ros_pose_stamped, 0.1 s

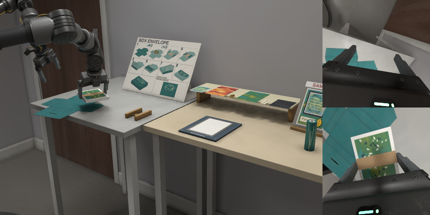R 597 -7 73, -2 42 -91, 100 4 0, 107. L 460 313 121, 26 26 -93, 72 58 37, 110. Base. Camera 222 -1683 576, 37 87 -33, 91 -40 -3
right_pose: {position: {x: 0.5974, y: -0.0075, z: 0.0731}, orientation: {x: -0.676, y: -0.705, z: -0.149, w: 0.157}}
right_gripper: {position: 0.1072}
left_pose: {position: {x: 0.4604, y: 0.3128, z: 0.1208}, orientation: {x: 0.421, y: 0.887, z: 0.180, w: 0.064}}
left_gripper: {position: 0.1100}
base: {forward: 0.0000, left: 0.0000, turn_left: 0.000}

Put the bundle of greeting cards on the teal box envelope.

right_pose: {position: {x: 0.5753, y: 0.0225, z: 0.0698}, orientation: {x: -0.611, y: -0.761, z: -0.136, w: 0.169}}
right_gripper: {position: 0.0970}
left_pose: {position: {x: 0.4602, y: 0.3133, z: 0.1207}, orientation: {x: 0.421, y: 0.887, z: 0.179, w: 0.064}}
